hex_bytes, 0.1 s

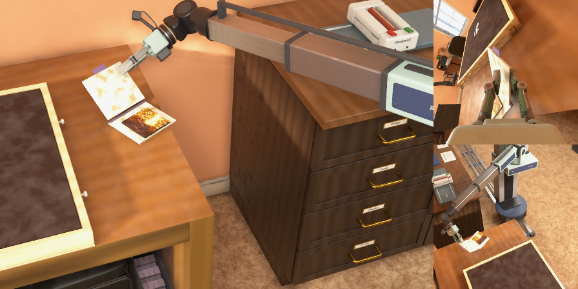R -225 1009 1468, -75 42 -51, -12 68 72, 21. Base. Camera 1087, 1 65 76, 100 -2 0

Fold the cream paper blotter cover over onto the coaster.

7DB78C7CE7FB7FA6A8C7D800800800
